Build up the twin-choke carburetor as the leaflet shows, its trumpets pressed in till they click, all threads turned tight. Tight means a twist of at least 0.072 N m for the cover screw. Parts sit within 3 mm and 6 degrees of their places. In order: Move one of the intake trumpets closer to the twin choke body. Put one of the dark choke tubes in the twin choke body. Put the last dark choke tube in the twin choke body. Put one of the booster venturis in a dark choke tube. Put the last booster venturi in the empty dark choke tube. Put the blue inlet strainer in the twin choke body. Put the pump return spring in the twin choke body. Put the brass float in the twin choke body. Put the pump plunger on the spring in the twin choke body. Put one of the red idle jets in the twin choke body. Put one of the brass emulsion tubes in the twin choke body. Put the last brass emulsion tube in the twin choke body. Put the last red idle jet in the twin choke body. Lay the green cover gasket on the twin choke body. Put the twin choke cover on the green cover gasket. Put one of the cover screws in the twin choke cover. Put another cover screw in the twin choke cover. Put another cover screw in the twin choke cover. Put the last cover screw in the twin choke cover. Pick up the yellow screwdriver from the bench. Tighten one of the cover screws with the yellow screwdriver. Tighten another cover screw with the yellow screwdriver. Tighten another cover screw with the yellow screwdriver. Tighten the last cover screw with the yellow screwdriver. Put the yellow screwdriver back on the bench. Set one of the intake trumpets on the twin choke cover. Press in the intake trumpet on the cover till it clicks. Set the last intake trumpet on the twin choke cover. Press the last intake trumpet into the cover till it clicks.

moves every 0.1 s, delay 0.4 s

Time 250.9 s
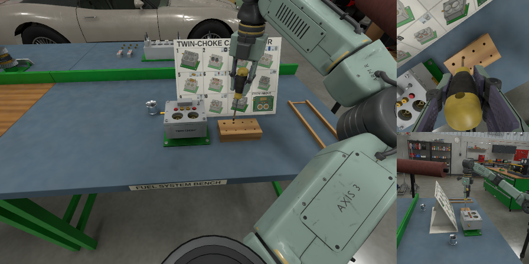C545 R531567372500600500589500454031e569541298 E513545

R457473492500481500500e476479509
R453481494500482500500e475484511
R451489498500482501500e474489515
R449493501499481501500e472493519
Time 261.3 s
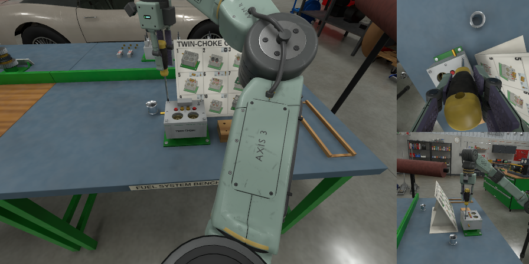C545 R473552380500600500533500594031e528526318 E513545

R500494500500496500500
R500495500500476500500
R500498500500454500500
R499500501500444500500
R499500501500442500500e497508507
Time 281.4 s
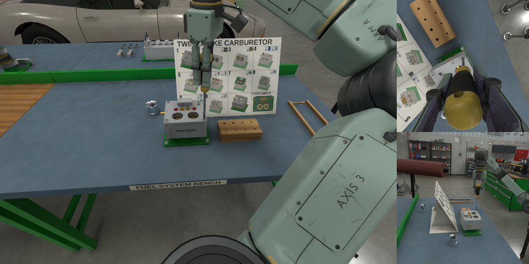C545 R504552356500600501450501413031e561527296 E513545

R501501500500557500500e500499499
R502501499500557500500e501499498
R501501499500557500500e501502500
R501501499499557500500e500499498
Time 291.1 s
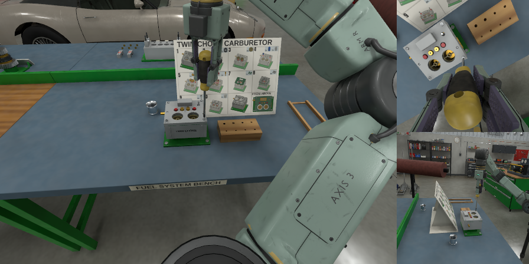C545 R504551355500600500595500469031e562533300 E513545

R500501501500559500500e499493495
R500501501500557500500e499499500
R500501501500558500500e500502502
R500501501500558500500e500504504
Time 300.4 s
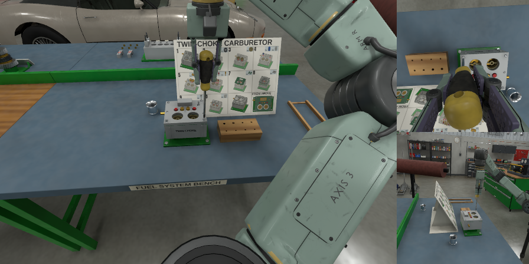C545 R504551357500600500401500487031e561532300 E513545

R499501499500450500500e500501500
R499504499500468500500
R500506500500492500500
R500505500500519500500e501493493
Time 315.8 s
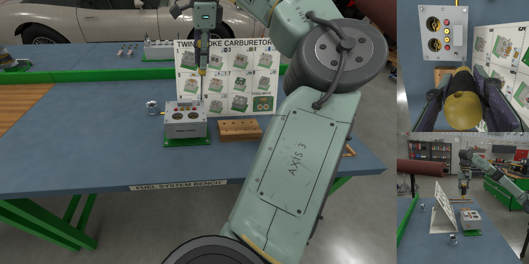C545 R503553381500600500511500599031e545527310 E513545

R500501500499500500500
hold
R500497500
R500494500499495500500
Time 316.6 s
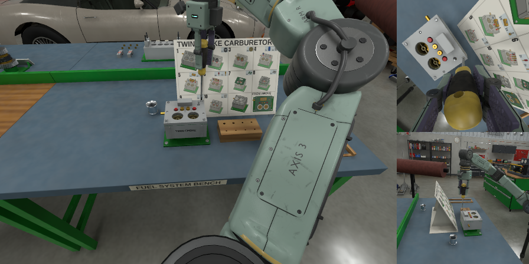C545 R503552381500600500550501587031e544526310 E513545

R500500501500442500500e499502502
R500499501500442500500e498500501
R500500501500442500500e499500501
R499500501500442500500e499500500
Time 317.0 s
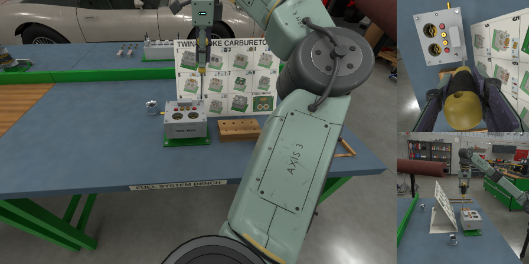C545 R503551381500600500497500600031e545530313 E513545

R499500501500441500500e499500500
R499499501500441500500e499500500
R499500501500441500500e500500500
R499500500500443500500e500501500
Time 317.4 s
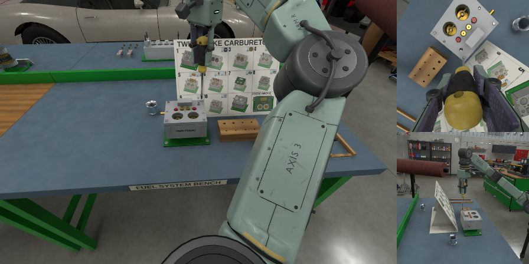C545 R503551382500600499422500563031e544531313 E513545

R499500500500442500500e500501500
R499499500500442500500e500500500
R499499500500442500500e500500500
R499500500500441500500e500501500
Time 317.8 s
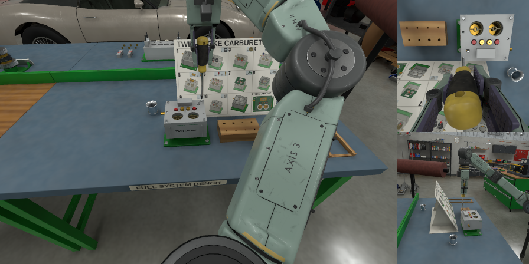C545 R502551382500600500404500471031e544531314 E513545

R499500499500443500500e501501500
R499500499500441500500e501500499
R499500499500441500500e501500499
R500500499500441500500e501500499
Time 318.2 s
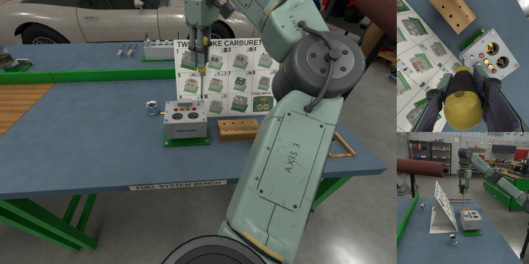C545 R502551382500600500459500409031e544531314 E513545

R500499499500442500500e501500499
R500500499500445500500e501500499
R500503499500465500500
R500506499500491500500
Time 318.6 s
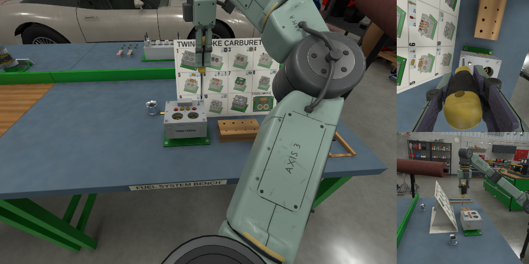C545 R502551382500600500542500409031e544531314 E513545

R500505500500522500500e502498497
R500502501500545500500e499492495
R500501501500557500500
R500501502500558500500e497489494
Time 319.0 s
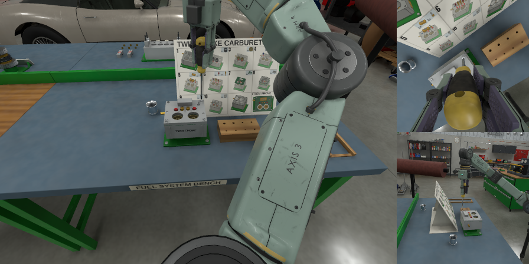C545 R502552381500600500587500452031e545532313 E513545

R501501502500559500500
R501501501500559500500
R501501501500558500500
R501501501500559500500e499500500
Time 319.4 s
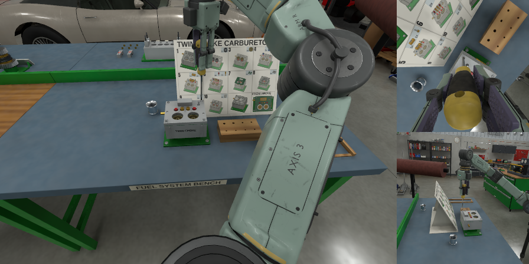C545 R502552382500600501540501408030e545528311 E513545

R501501501500559500500
R501501500500558500500e501502501
R502501500500558500500
R502501500499558500500e501502501
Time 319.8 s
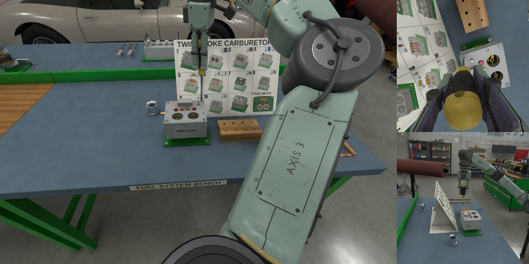C545 R502553382500600501457500410030e544526310 E513545

R501501500499558500500
R501501499499558499500e500501500
R501501498500558499500
R501501498500558500500e502502501
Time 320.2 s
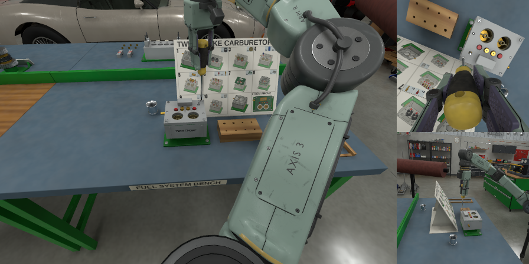C545 R502552382500600500403500475030e544526310 E513545

R501501499499557500500
R500501499499558500500e500501501
R499501498499558499500
R499501498499558500500e500501500
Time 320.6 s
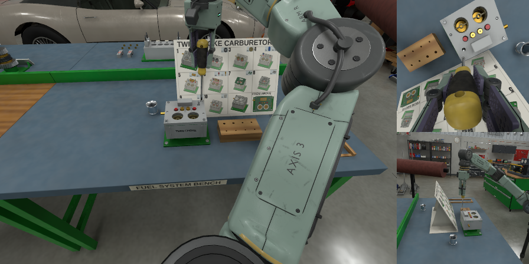C545 R503553382500600500412500548030e544526310 E513545

R500501499499559500500e501503501
R499501499499555500500
R499501499499535500500e500501501
R500501499499513500500
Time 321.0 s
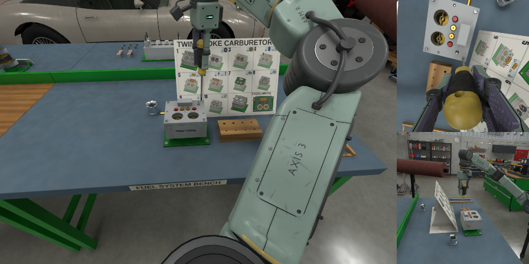C545 R503553382500600500489500599030e545526309 E513545

R500501500499502500500
hold
R500500500
R500497500
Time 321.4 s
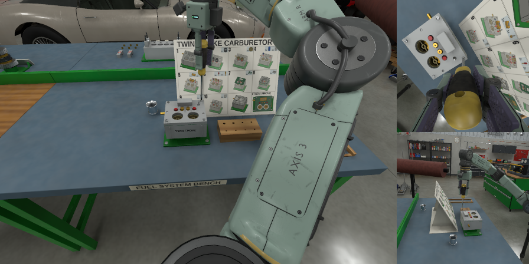C545 R502553381500600500549500587030e545526309 E513545

R500494500499496500500
R500494499500476500500
R500498500500454500500
R501500501500443500500
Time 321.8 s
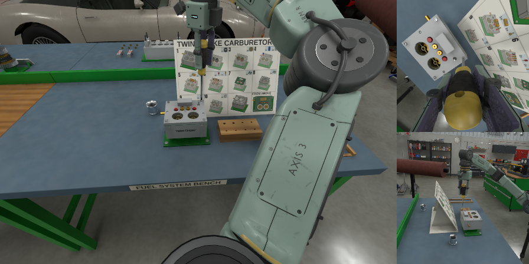C545 R503552381500600500551500586030e545526310 E513545

R501500502500443500500e500508506
R501499501500442500500e500502502
R500500501500442500500e499500501
R499500501500441500500e499500501
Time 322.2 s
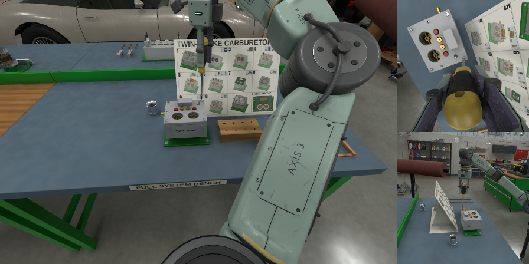C545 R503551381500600500518500598030e544528312 E513545

R499500501500443500500e498500501
R499499501500441500500e499500500
R499500501500442500500e499500500
R499500501500442500500e499500500
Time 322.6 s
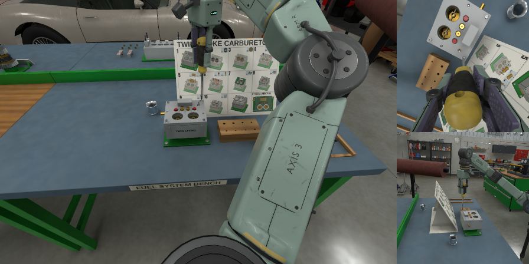C545 R503551382500600500437500578030e544531313 E513545

R499500500500443500500e500501500
R499499500500442500500e500501500
R499500500500440500500e500500500
R499500500500442500500e500500500
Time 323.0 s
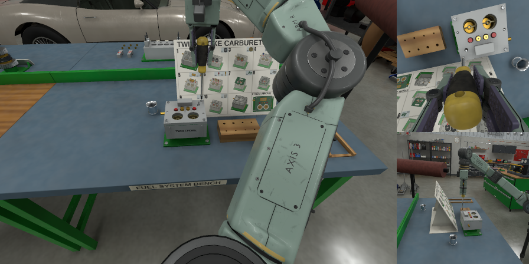C545 R503551382500600500400500503030e544531314 E513545

R499500499500442500500e501501500
R499499499500442500500e501501500
R500499499500441500500e501500499
R500500499500441500500e501500499
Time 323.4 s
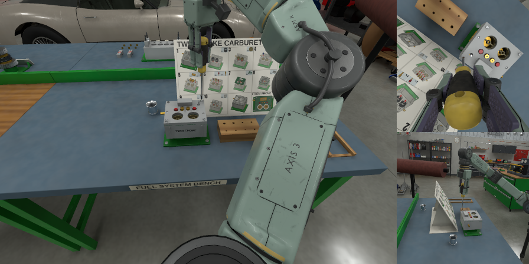C545 R502551382500600500441500419030e544531314 E513545

R500500499500442500500e501500499
R499500499500442500500e501500499
R500500499500446500500e501500499
R500503499500466500500
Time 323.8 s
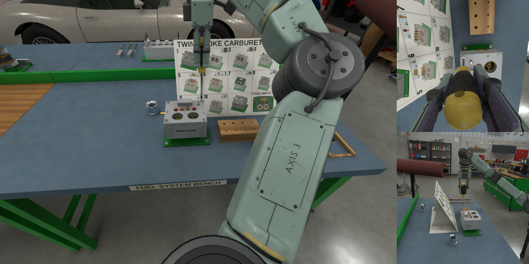C545 R502551382500600500523500403030e544531314 E513545

R500506500500491500500
R500505500500522500500e502498497
R500502501500546500500e500492494
R500501501500556500500
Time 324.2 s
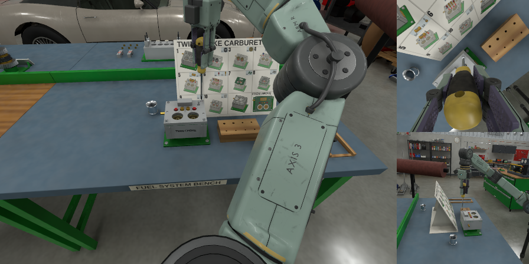C545 R502551382500600500585500448030e545532314 E513545

R500501501500559500500e497489494
R501501501500557500500e498495497
R501501501500559500500
R501501501499558500500
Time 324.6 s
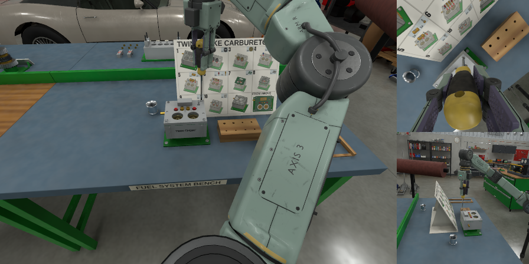C545 R502553382500600501558501419030e545530312 E513545

R501501501500559500500e499501502
R501501500500559500500
R501501500500558500500e501502502
R501501500499559500500
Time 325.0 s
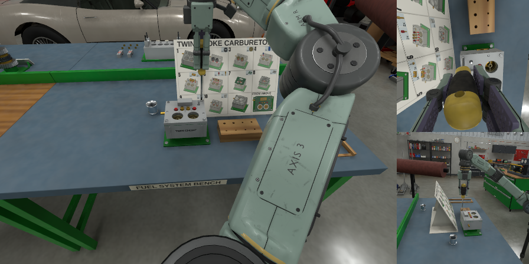C545 R502552382500600501488501401030e545528311 E513545

R502501500499559500500
R501501499500558500500
R501501499500558500500
R501501499499557500500e500500500
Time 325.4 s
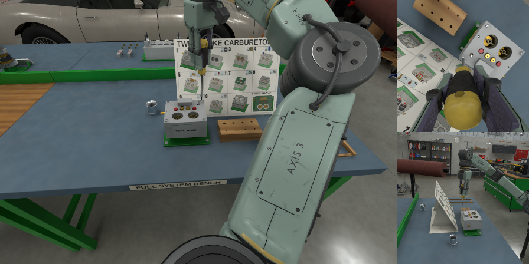C545 R502553382500600501411501455030e544528311 E513545

R501501499499558500500
R500501499499558500500e500501501
R500501499499559500500e500502501
R500501499499559500500e500502501
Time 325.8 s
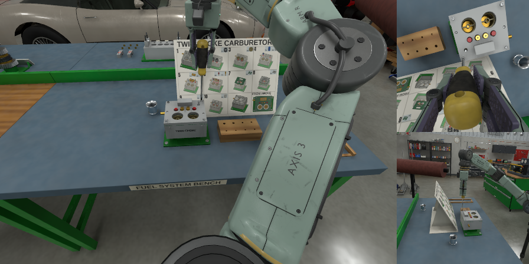C545 R503553382500600501407500538030e545526310 E513545

R500501499499559500500e501501500
R499501498500559500500e502500500
R499501499499555500500
R499501500499534500500
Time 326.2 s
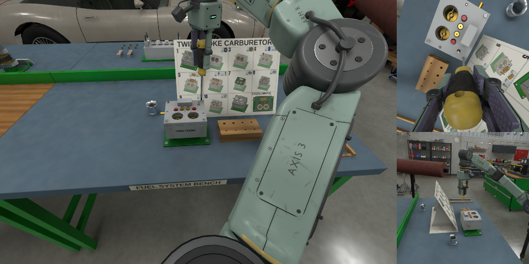C545 R503553382500600500458500591030e545526310 E513545

R500501500499512500500
hold
hold
R500497500e499503503
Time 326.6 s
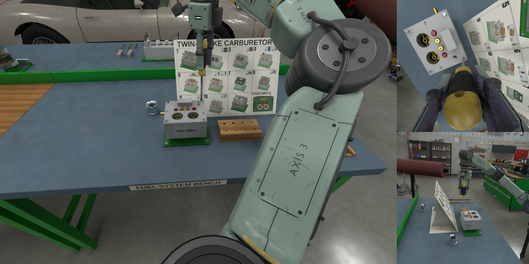C545 R503553381499600500547500589030e545526309 E513545

R500494500499496500500e498504505
R500495500500476500500e498506506
R500498500500454500500e500508506
R500499501500444500500
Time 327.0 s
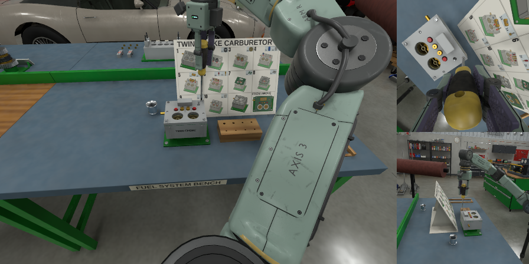C545 R503553381500600500550500586030e545526309 E513545

R501499501500441500500e501509507
R501500501500442500500e500505503
R500500501500442500500e499501501
R499500501500442500500e498500501
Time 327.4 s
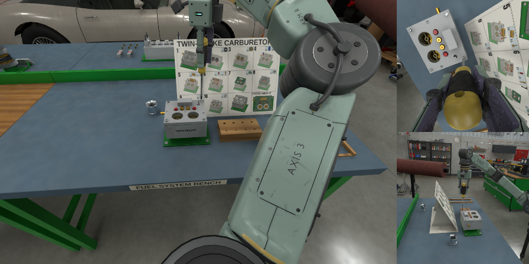C545 R503551381500600499508501600030e545530312 E513545

R499500501500441500500e499500500
R499500501500442500500e499500500
R499499501500442500500e499500500
R499499501500442500500e499501500
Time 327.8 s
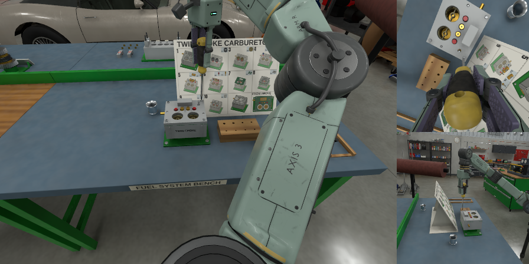C545 R503551382500600499438500579030e544531313 E513545

R499500500500441500500e500501500
R499500500500442500500e500501500
R499500500500442500500e500500500
R499500500500441500500e500500500
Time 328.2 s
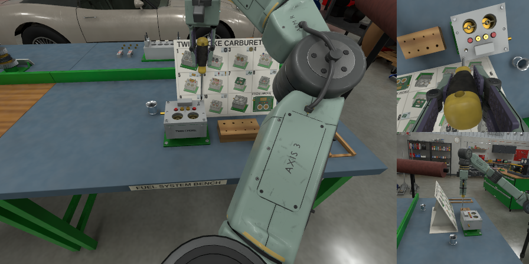C545 R502551382500600500400500492030e544531314 E513545

R499500500500442500500e500500500
R499499499500442500500e501501500
R499499499500441500500e502501499
R500500499500442500500e502500499
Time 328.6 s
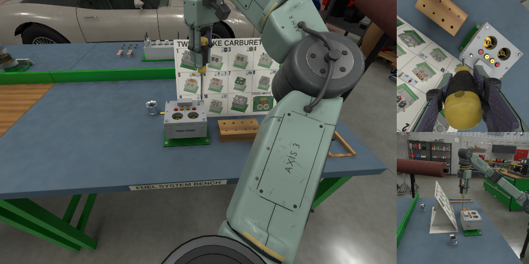C545 R502551382501600500441500419030e544531314 E513545

R500500499500443501500e501500499
R500500499500441501500e501500499
R500500499500445500500e501500499
R500503499500465500500
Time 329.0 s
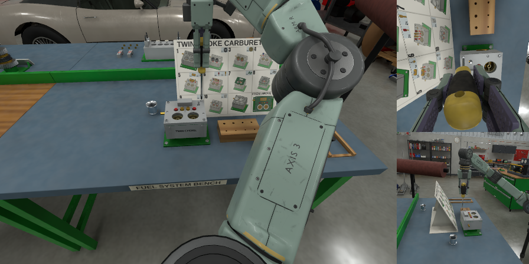C545 R502551382500600500522500403030e544532314 E513545

R500506499500491500500
R500505500500522500500
R500502501500545500500e499492495
R500501501500557500500
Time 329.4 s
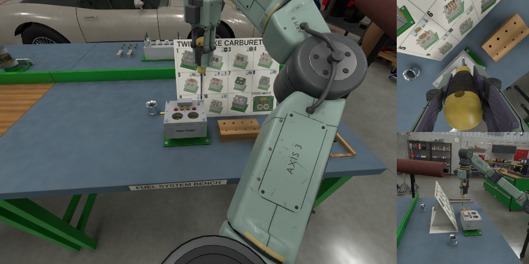C545 R502551382500600500586500448030e545532314 E513545

R500501501500559500500e497488493
R501501501499558500500e498495497
R501501502499559500500
R501501501499557500500e498500501
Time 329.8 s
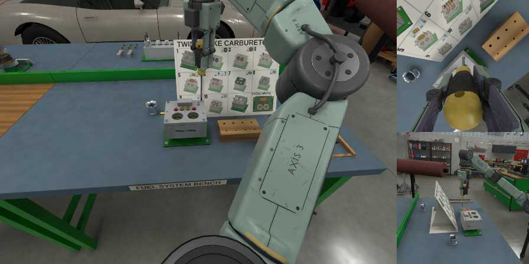C545 R502553382500600501567501426030e545531313 E513545

R501501500500558499500e500501501
R501501500500559499500
R502501500499559500500
R502501500499558500500
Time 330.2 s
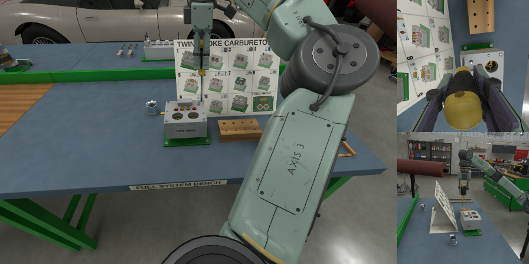C545 R502553382500600500487500401030e545528311 E513545

R501501500499558500500
R501501499500557499500e500499499
R501501499500557499500
R501501499499558500500e500501501
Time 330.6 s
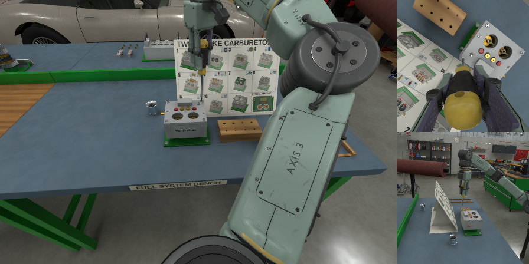C545 R502553382500600500411500455030e544527310 E513545

R501501499499558500500e501502501
R500501499499559500500
R500501498499558500500e501501500
R500501498499558499500
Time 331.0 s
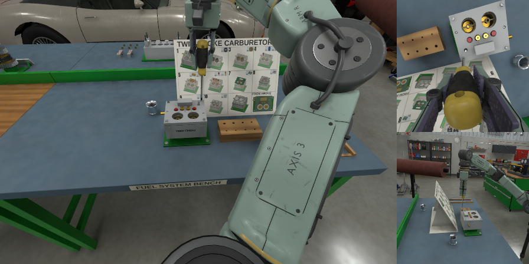C545 R503553382500600500404500528030e544526310 E513545

R500501499499558500500e501501501
R499501499499559500500e501502501
R499501499499554500500e500502501
R499501499499534500500
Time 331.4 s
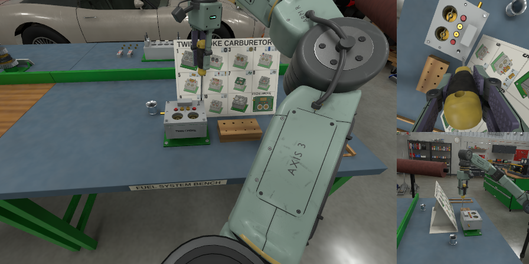C545 R503553382500600500468500595030e545526309 E513545

R500501499499512500500
R500501500499502500500
hold
R500500500
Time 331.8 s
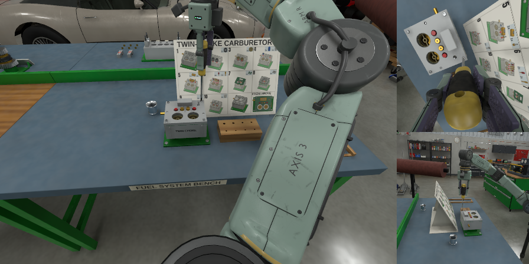C545 R503553381499600500540500591030e545526309 E513545

R500497499
R500494499500496500500
R500494500500478500500
R500497501500458500500
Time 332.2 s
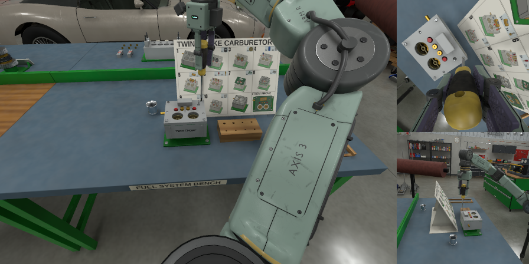C545 R503553381500600500551500586030e545526309 E513545

R501500501500449500500
R501500501500446500500
R500500501500447500500e499505504
R500500501500446499500e499500501
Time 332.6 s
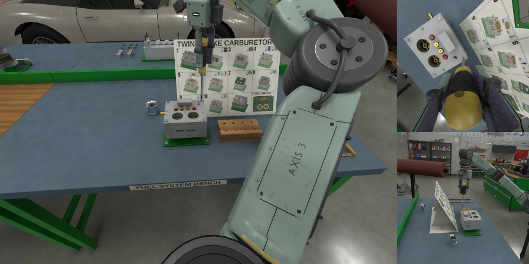C545 R503551381499600500531500595030e545528311 E513545

R500499501500446500500e499499500
R499500501500446500500e499500500
R499500501500447500500e499500500
R499500501500447500500e499500500
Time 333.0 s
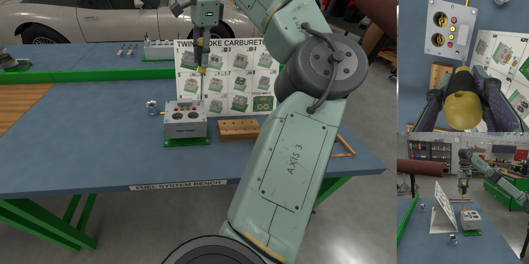C545 R503551382500600499463500593030e545531313 E513545

R499500500500446500500e500500500
R499500500500446500500e500501500
R499499500500447500500e500501500
R499499501500447500500e499501500
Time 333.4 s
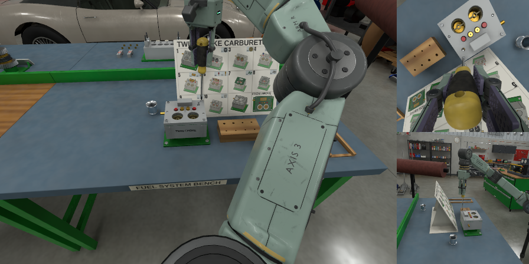C545 R503551382500600500404500530030e544531314 E513545

R499500500500447500500e500500500
R499501500500450500500e501501500
R500503500500468500500
R500506500500492500500
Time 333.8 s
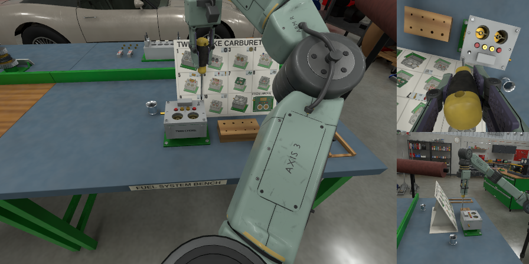C545 R502551382500600500408500461030e544531314 E513545

R501505500500520500500e503498496
R501502500500541500500e500493494
R501501500500551500500
R501501500500552500500e499491494
